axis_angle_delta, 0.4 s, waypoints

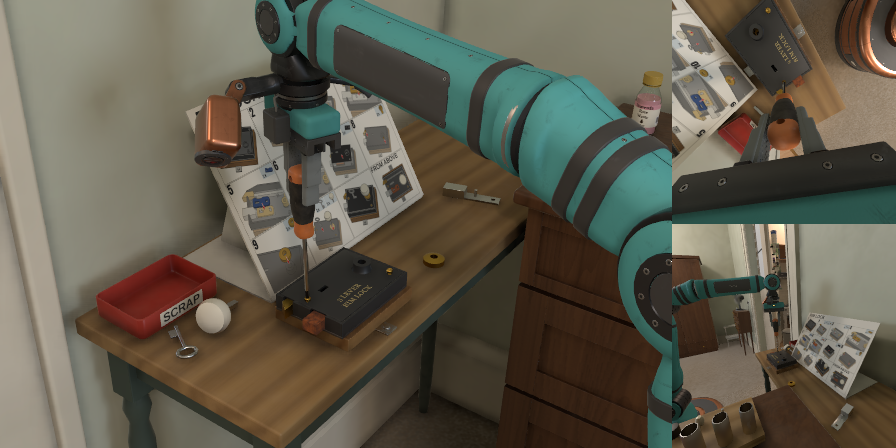R 698 152 223, 0 0 -100, -99 -14 0, 31. Base. Camera -200 497 725, 79 -35 -50, -40 -92 1

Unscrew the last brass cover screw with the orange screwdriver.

position: -0.4 -0.1 -0.1; rotation: 0.00 0.00 1.00 51.7; gripper: 2.3
base: 0.0 0.0 0.0
